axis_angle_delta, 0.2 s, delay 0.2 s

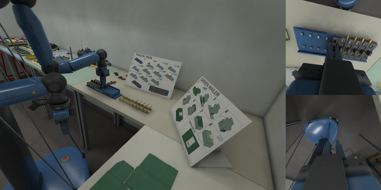R 183 -219 88, 0 0 -100, 0 -100 0, 18. L 441 243 67, 1 0 -100, -50 87 0, 7. Base. Camera 248 -754 547, 42 76 -49, 90 -44 9

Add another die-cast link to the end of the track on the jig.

right position: 0.0 0.0 0.0
left position: 0.0 0.0 -1.0; gripper: 0.0
base: 0.0 0.0 0.0
